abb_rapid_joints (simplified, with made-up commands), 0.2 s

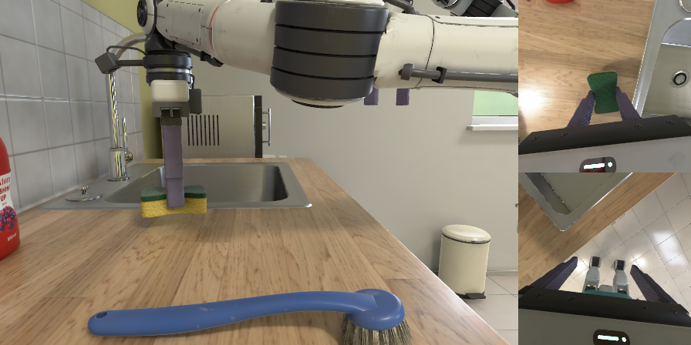R joints 126 0 -90 78 -55 97 -100, 366 69 1104, 0 0 -100, 0 -100 0, 128. L joints 89 60 -72 70 -97 106 -111, 510 474 958, 0 0 -100, 86 -50 0, 48. Torso joints 308. Camera 50 750 1085, 70 -70 -18, -71 -71 -1
T_ROB_R: MoveAbsJ [126.0,0.0,-90.0,78.2,-54.6,96.9,-99.6], v10, fine, tool0;
T_ROB_R: g_MoveTo 128.0;
T_ROB_L: MoveAbsJ [89.1,59.8,-71.8,70.0,-96.7,106.2,-111.1], v10, fine, tool0;
T_ROB_L: g_MoveTo 47.6;
Set_torso [308.2];

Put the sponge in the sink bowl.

T_ROB_R: MoveAbsJ [125.9,0.0,-90.0,78.1,-54.6,96.9,-99.7], v10, fine, tool0;
T_ROB_L: MoveAbsJ [90.9,54.1,-71.6,67.9,-97.1,108.1,-107.5], v300, fine, tool0;
T_ROB_L: g_MoveTo 46.1;
